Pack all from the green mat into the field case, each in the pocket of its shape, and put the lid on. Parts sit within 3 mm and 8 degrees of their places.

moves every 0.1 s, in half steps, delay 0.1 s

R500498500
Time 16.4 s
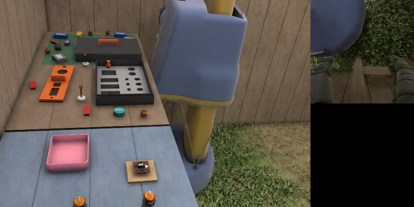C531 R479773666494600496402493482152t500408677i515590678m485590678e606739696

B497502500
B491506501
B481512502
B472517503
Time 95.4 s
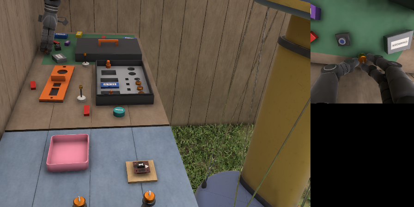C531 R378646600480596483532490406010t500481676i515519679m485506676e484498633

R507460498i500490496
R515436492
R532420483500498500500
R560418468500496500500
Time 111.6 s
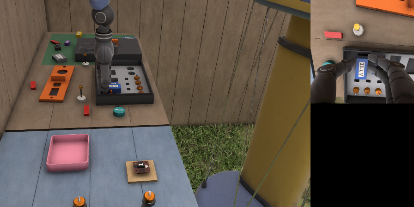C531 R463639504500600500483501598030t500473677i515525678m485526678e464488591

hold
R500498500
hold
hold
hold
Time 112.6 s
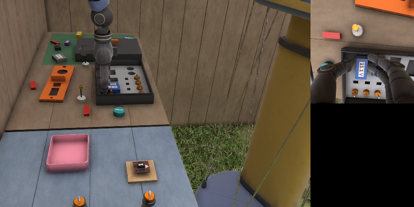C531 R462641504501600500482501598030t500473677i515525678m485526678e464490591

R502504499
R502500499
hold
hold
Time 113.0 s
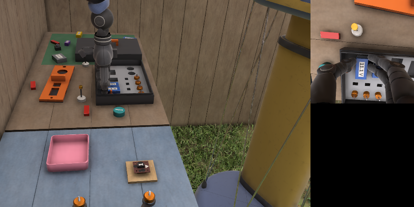C531 R462643504501600499482501598030t500473677i515525678m485526678e464490590

Rt500507498i500495498m500496499
Rt500502500i500498500m500499500
Rt500499500i500501500m500501500
Rt500498500i500502500m500502500
Rt500497500i500503500m500504500
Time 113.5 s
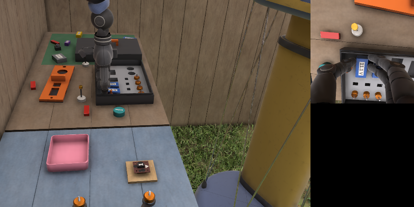C531 R462643504501600499482501598032t500472677i515526679m485526678e464490590

Rm500502500
Rm500501500
hold
hold
R502488499
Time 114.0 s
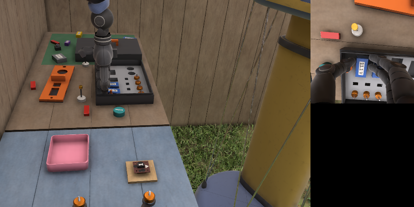C531 R462643504501600499482501598037t500469677i515528679m485529678e464490590

R502478499
R502474499i500502500e498482499
R504478501502500501500e498486499
R502486501
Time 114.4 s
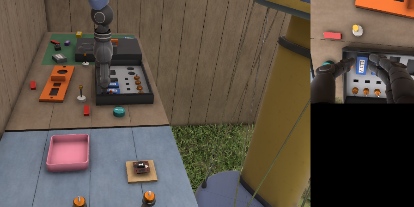C531 R463639504500600500482500598037t500469677i515529679m485529678e463487591

Rm500501500
hold
hold
R508496500t500506500i500494500m500495500
R512496502
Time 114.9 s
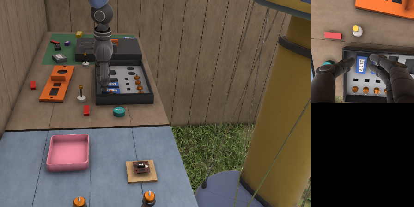C531 R463638504500600500482500598038t500469677i515530679m485529678e463487591

R512498502t500506500i500494500m500495500
R512498502t500506500i500494500m500495500
R512498502t500506500i500494500m500495500
R512498502t500506500i500494500m500495500
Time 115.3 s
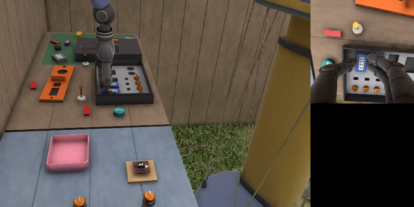C531 R465638505500600500482500598023t500478677i515522679m485523678e464487591

R512498502t500506500i500493500m500495500
R512498502t500506500i500493500m500495500
R511498504i500495499m500495500
R512498502m500495500
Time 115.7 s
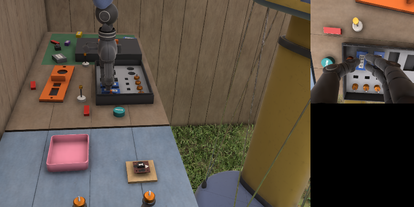C531 R467639505500600500482500598008t500485677i515514679m485517678e464488592

R510498501t500503499i500497499m500498499
R510498501t500500499i500499500m500497500
R508506500t500499500
R504512499t500499500
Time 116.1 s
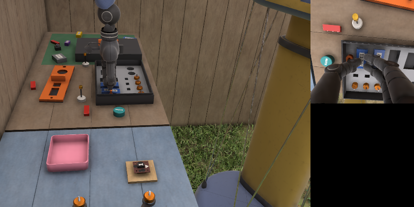C531 R468639506500600500482500598003t500487676i515512678m485513678e464489592

R502516499
R502516501
R504512501i500501501
R504506501
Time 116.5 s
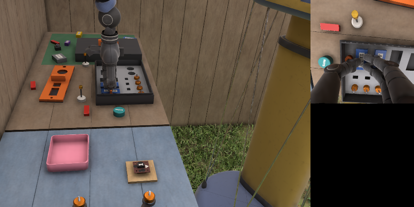C531 R468642506500600500482500598003t500487676i515511678m485512678e464490591

R506496502t500500501i500502501
R506484502m500501500
R502474499
R502472499
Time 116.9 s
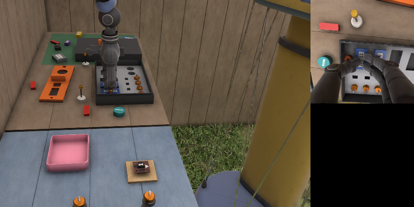C531 R468640506500600500482500598003t500486677i515513678m485512678e464489593

R504482499i500499500
hold
hold
hold
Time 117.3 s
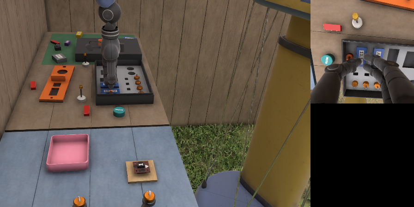C531 R469638506500600500482500598003t500487677i515512678m485513678e464488593

hold
R502480501t500496500i500504500m500503500e501490504
R503464505t500488500i500512500m500512500e502476515
R504452528500502500500t500480500i500520500m500520500
R505450558500504500500t500483500i500518500m500518500
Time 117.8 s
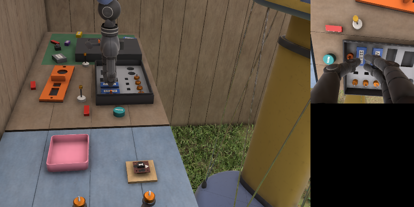C531 R469633507500600500482500598017t500479677i515519678m485519678e465484597

R504456589500508500500
R506470611500508500500
R507484619500508500500e555486615
R509492622502508501500
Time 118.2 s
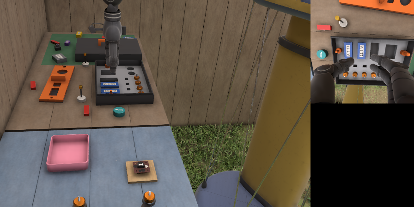C531 R469626527500600499487501599046t500465677i515533678m485534678e475479621

R505494619502508501500t500499500
R507496621501508498500
R507496621500508500500
R507496621502508501500e585500604
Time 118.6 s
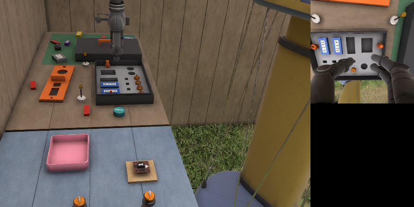C531 R470625553501600499493501600047t500465677i515534678m485534678e491479645

R506496623502508501500e588496596
R507498621502510501500
R509498622502510501500
R507496621502508501500
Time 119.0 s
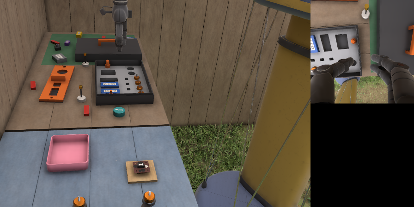C531 R471625580500600500499500600047t500464677i515534678m485534678e512480665

R506496623502508501500
R507498621500508500500
R507498621500508500500
R506496623502508501500e592510547
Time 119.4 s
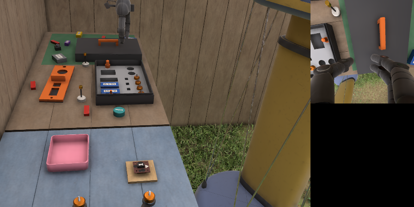C531 R472625606500600499505501600047t500464677i515534678m485534678e533481679

R506496623502510501500e590512542
R507498621502510501500e581508535
R507500621502508501500e571502528
R507504619502508501500e557504520
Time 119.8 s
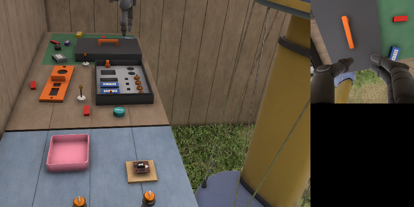C531 R473625633500600499512501599047t500464677i515534678m485534678e552483687

R506516617502508501500e542502513
R506530609502508501500
R505544585e488480498
R504552556501504502500e457472489
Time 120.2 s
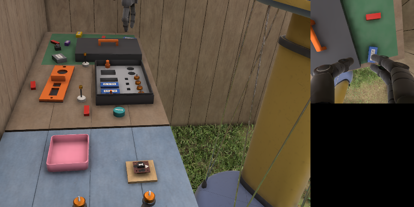C531 R474630657501600499518501598047t500464677i515534678m485534678e558483689

R501546530e448468484
R501532511e446474484
R503516497
hold
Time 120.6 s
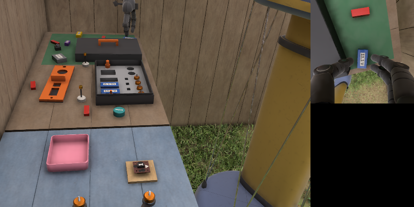C531 R474640663500600500519500598047t500464677i515534678m485534678e550477687

hold
hold
hold
R501498496
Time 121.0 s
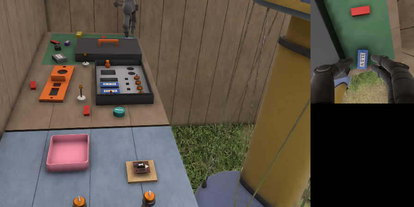C531 R474640663500600500519500598047t500464677i515534678m485534678e551477687

hold
R500498494
hold
hold
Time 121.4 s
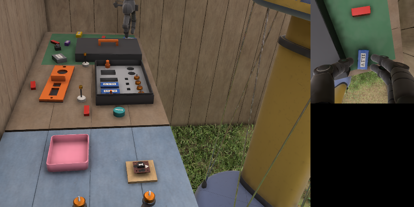C531 R474640662500600500519500598047t500464677i515534678m485534678e550477687

hold
R503506503
R502514507501500498500e473498487
R502520507e459496485
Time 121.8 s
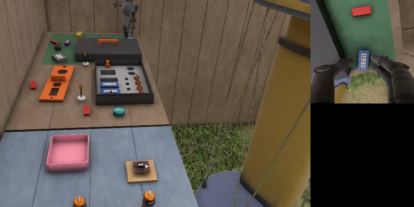C531 R474642662500600500519500598047t500464677i515534678m485534678e548477686

R501522504e459496483
R504522499e467500486
R501514498e473500487
R502506499e478500491
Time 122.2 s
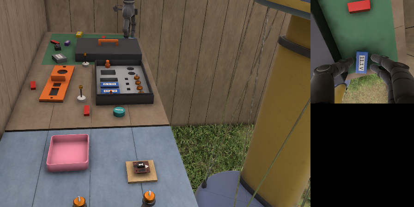C531 R474647663501600500519500598047t500464677i515534678m485534678e542476683

hold
hold
hold
hold
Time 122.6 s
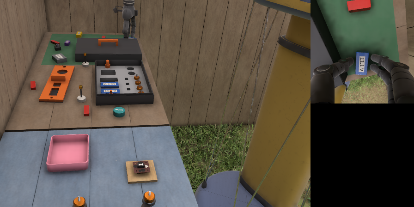C531 R474647663501600500519500598047t500464677i515534678m485534678e542476683

hold
R502496501
R503496503
hold
hold
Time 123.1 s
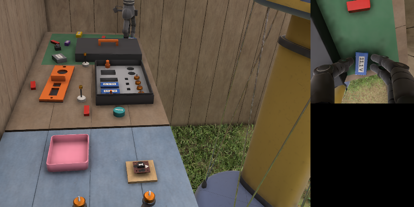C531 R474647664501600500519500598047t500464677i515534678m485534678e542476683

hold
Rt500506500i500494500m500495500
hold
Rt500506500i500494500m500495500
Rt500506500i500494500m500495500
Rt500506500i500494500m500495500
